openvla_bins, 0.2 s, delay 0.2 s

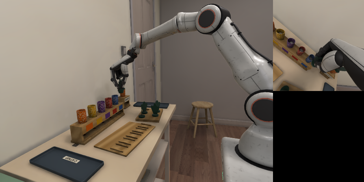R -99 -31 967, 5 98 19, -97 1 25, 0, tips 22 56 176, 33 74 177, 9 75 177, -15 60 80, -31 59 72. Base. Camera 1103, -4 -98 -19

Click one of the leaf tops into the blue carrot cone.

120 129 126 128 135 129 0 128 128 128 128 128 128 128 128 128 128 128 128 128 128 128 128 128 128
